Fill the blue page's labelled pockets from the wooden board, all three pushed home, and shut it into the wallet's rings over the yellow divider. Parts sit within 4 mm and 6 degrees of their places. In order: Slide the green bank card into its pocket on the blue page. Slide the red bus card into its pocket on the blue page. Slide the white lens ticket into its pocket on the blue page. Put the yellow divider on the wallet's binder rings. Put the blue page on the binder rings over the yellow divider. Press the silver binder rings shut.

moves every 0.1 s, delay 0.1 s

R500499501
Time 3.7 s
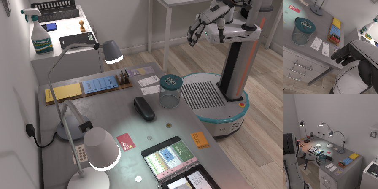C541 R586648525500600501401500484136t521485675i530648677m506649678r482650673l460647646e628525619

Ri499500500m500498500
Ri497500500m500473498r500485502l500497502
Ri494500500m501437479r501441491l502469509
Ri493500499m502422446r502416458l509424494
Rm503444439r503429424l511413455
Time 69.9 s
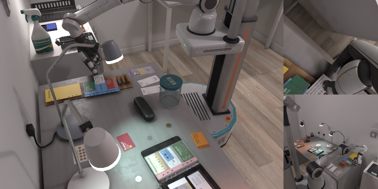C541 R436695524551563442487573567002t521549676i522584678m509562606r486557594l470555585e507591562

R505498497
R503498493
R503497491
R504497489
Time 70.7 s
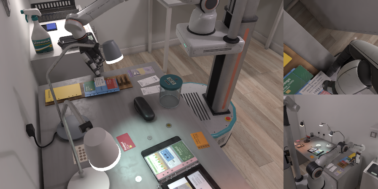C541 R439694518551563442487573567003t521549676i522584679m509562606r486557594l470555585e508589559

hold
hold
R501497502
R500496502
R502496497
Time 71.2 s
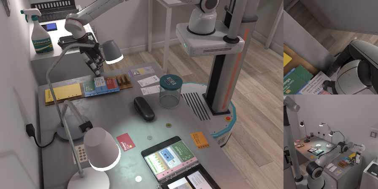C541 R439694519551563442487573567003t521549676i522584679m509562606r486557594l470555585e508589560

R504498490
R505499487
R505499488
R503499493
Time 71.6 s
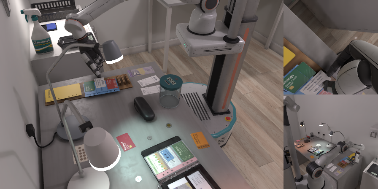C541 R440693514551563442487573567002t521549676i522584679m509562606r486557594l470555585e509589557

hold
hold
hold
hold
R503499497
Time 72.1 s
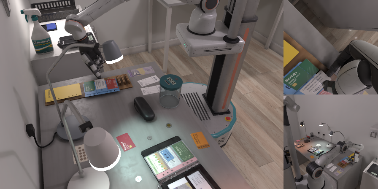C541 R440693513551563442487573567002t521549676i522584679m509562606r486557594l470555585e509589557

R504499493
R504500490
R503500491
R503499495
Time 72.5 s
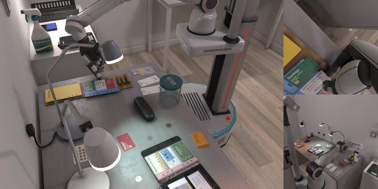C541 R441694509551563442487573567002t521549676i522584679m509562606r486557594l470555585e510589555

hold
hold
hold
R497498505500504500500
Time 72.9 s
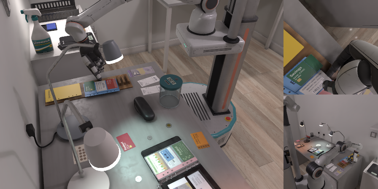C541 R442693509551563442487573567002t521549676i522584679m509562606r486557594l470555585e510589555

R493497510500507500500
R491496511500509500500
R491497509500510500500
R490498505500511500500
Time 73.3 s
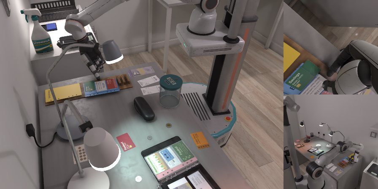C541 R438693512545563437494573569002t521549676i522584679m509562606r486557594l470555585e509588558

R490499502500511500500
R491500499500511501500
R490500499500511501500
R491499499500510500500
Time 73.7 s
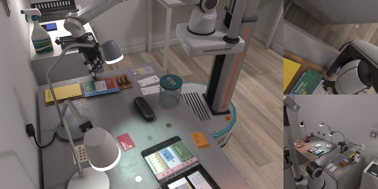C541 R433693512533564430506572569002t521549676i522584679m509562606r486557594l470555585e508589559

R492500499500509500500
R496500499499506500500
R499499500
hold
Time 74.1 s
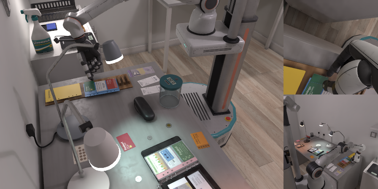C541 R429693511526563427514573567002t521549676i522584679m509562606r486557594l470555585e508590560

hold
R503499496
R504500491
R505500489
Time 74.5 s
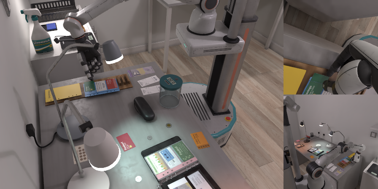C541 R430693509526563427513573567002t521549676i522584679m509562606r486557594l470555585e508590559

R504499490
R503498493
hold
hold
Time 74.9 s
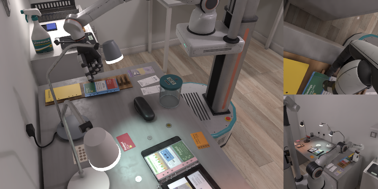C541 R431693506526563427513573567002t521549676i522584679m509562606r486557594l470555585e509590557

hold
hold
R498490503502500502500t500498500i499502500
R494482504504500505500t500492500i499508499
R487481496509500512500t500487500i499513499
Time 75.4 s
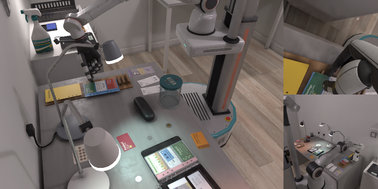C541 R429690507524566428511571569006t521547676i522585678m509562606r486557594l470555585e510587557

R481490487515499518500t500483500i499517500
R478494481518499522500t500482500i499519500
R476496480518499523500t501482500i500518500
R477497480518499524500t500483500i500517500
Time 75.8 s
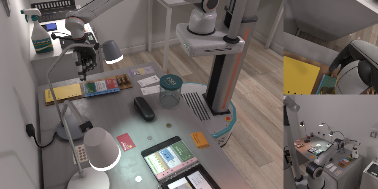C541 R419688501503585447491553584038t521526677i521608678m509562606r486557594l470555585e515582547

R477499479517499525500t500488500
R478501478516498525500
R478502478516498525500i500502500
R479502478516498526500
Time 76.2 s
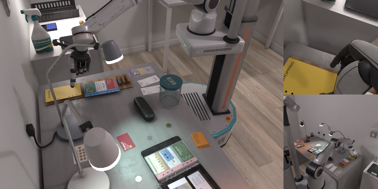C541 R407689494473591468474525593055t521514677i521619678m509562606r486557594l470555585e520586536

R482501479514498526500
R486500482511498522500
R491500487507499516500
R496500493504499509500
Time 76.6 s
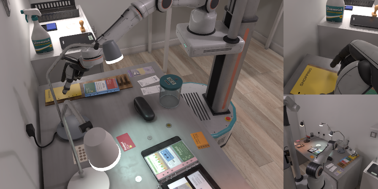C541 R399689487448583482467500594056t521514677i521619678m509562606r486557594l470555585e523596527

R499499498501500504500
hold
hold
R502508500500501500500
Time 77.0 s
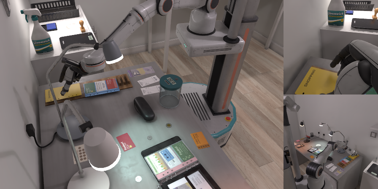C541 R398689486445582483467498594056t521514677i521619678m509562606r486557594l470555585e523598526

R503515500
R502516500500501500500
R501511501
R501505501
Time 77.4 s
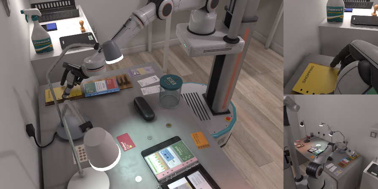C541 R399695486445582484469498595056t522514677i521619678m509562606r486557594l470555585e523603525

hold
hold
Rt499506500i500495500
hold
Ri500495500
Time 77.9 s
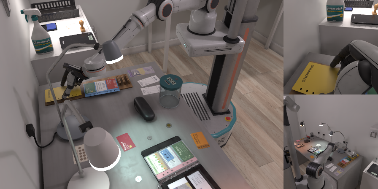C541 R399695486445582483468498595051t522517677i521616678m509562606r486557594l470555585e523603525

Rt499504500i500499500
Rt499504500
Rt499504500
Rt499504500
Rt498504500
Rt498501500i500498500
Rt499505500i501494500m500500496r500500497l501500497
Ri500494500m500499495r500500496l501500496
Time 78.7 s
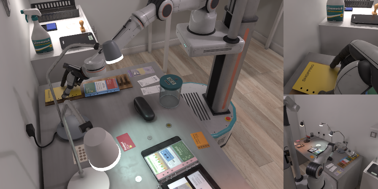C541 R399695486445582483468498595048t523520677i521615678m509562605r486557593l470555584e523603525

Rr500500496
Rm500500495r500500496l501501496
Rm500500495r500500496
Rr500501496l500501497
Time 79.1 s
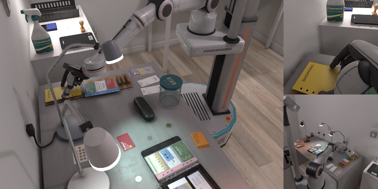C541 R399695486445582483468498595048t523520677i521615678m509562598r486557588l470556579e523603525

R501497502t499504499m500501497l500501497
R501491502i501496499r499502498
R501483501i501496500
R501476501
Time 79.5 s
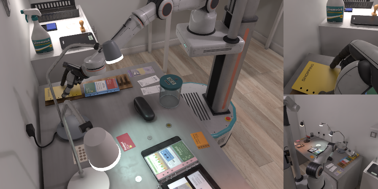C541 R399692486445582483468498595048t522519676i522615678m509563595r486558585l470557576e523600526

R501474501i500496500m500500501l500500501
R501477501
R501484501r500500501
hold
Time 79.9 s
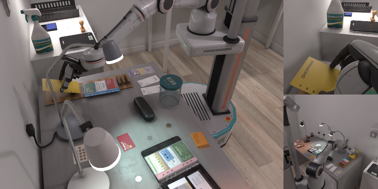C541 R399683486445582483468498595048t522520676i521615678m509563596r486559585l469557577e524594526

hold
hold
hold
R511494493505497500500
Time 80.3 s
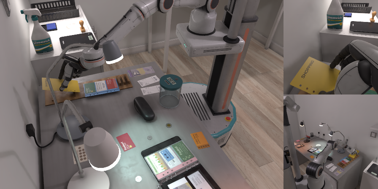C541 R399683486445582484469498595048t522520676i521615678m509563596r486559586l469557577e524594526

R524490483511493500500
R536486473517489502500
R543485467521486503500
R547485463523486503500
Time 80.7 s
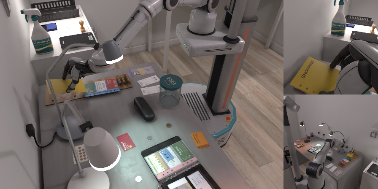C541 R415677474445584496452472583048t522520676i521615678m509563596r486559586l469557577e532588520

R548486462524486504500
R548489461523486504500
R547491462522486504500
R539494468518488504500
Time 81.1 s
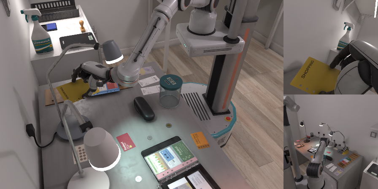C541 R432673460441580510440448561048t522520676i521615678m509563596r486559586l469557577e544587511

R528498477513492503500
R515500488507496502500
hold
hold
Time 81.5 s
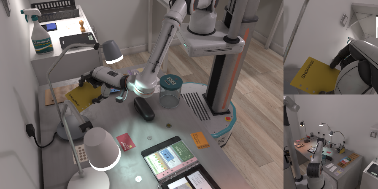C541 R439673453437576516438439549048t522520676i521615678m509563596r486559586l469557577e548590507

hold
R501498501
hold
R501498501
R501498502
hold
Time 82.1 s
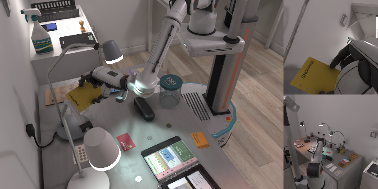C541 R439672453437576516438439549048t522520676i521615678m509563596r486559586l469557577e548589507

hold
hold
B499502500
B496507500
B492514500
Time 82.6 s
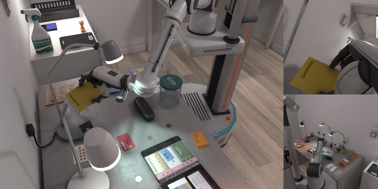C541 R440672453437576515438439550048t522520676i521615678m509563596r486559586l469557577e549589506

B488521499
B484529499
B481536499
R501499500501500500500 B478541499
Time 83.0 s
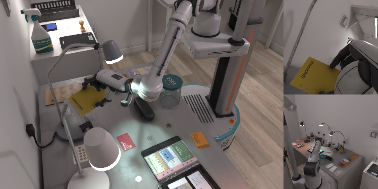C541 R447672444437576515438439550048t522520676i521615678m509563596r486559586l469557577e557589496

B475546499
B472551499
B470555499
R501498501 B469559499
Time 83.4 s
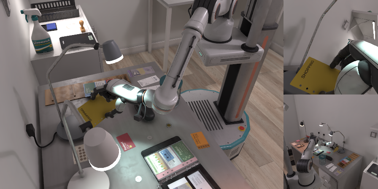C541 R461672426438576516438439549048t522520676i521615678m509563596r486559586l469557577e572590476

B468560499
B466562499
B466563499
B467561499
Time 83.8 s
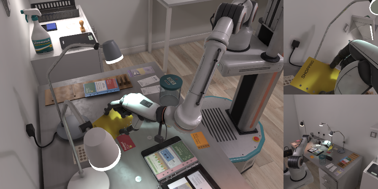C541 R478672402438576517438439549048t522520676i521615678m509563596r486559586l469557577e589589452

B467560499
B468558498
B471555498
B473551499
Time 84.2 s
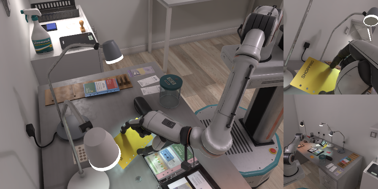C541 R497672377438576517439439550048t522520676i521615678m509563596r486559586l469557577e606589429

B475546500
B478541499
B481534499
B485527500
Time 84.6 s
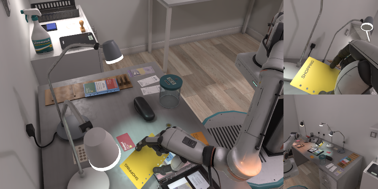C541 R509672360438576517439439550048t522520676i521615678m509563596r486559586l469557577e618589413

B489520500
B493513499
hold
hold
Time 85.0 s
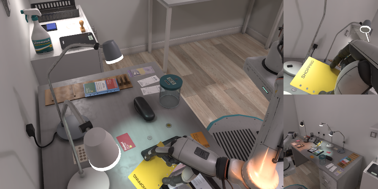C541 R513672355438576517439439550048t522520676i521615678m509563596r486559586l469557577e622589407

R500499501499499500500
hold
R502499501500500500500
hold
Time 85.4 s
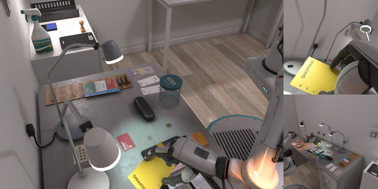C541 R513672355438576516438439550048t522520676i521615678m509563596r486559586l469557577e622589408

hold
R500498501
hold
hold
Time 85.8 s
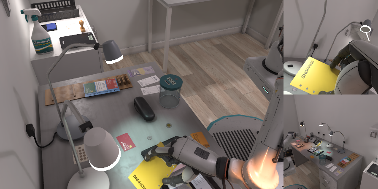C541 R512672355438576517438439550048t522520676i521615678m509563596r486559586l469557577e622589408

R506501510500504500500
R513504520500509500500
R520507531500513500500
R524508537500517500500
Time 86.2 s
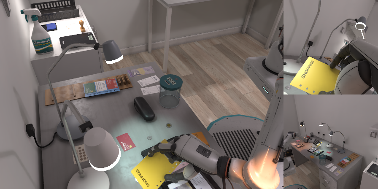C541 R517674363440577523444439557048t522520676i521615678m509563596r486559586l469557577e623588407

R527510541500519500500
R527511538500519500500
R523510532500516500500
R517508522501511500500
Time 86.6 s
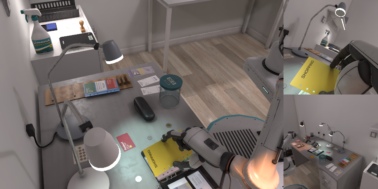C541 R528679379447577537461440569048t522520676i521615678m509563596r486559586l469557577e623589407

R509504512501506500500
hold
hold
hold
